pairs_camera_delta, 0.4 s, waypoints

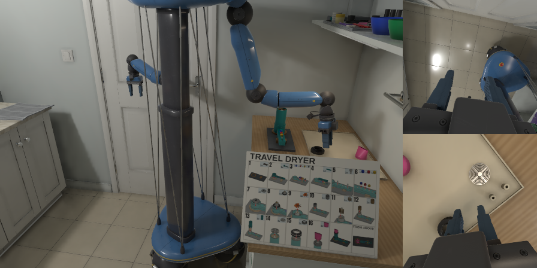R 611 49 1388, 15 94 29, -66 32 -68, 28. L -434 -265 1909, 0 91 42, 99 7 -15, 56. Base. Camera 1547, 0 -91 -42

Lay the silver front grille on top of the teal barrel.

R: position x=+32 y=+77 z=-44 rotation rx=+1.2 ry=+9.8 rz=+5.9 | L: position x=+0 y=+0 z=+0 | base forward=+0 left=+0 turn_left=+0.0
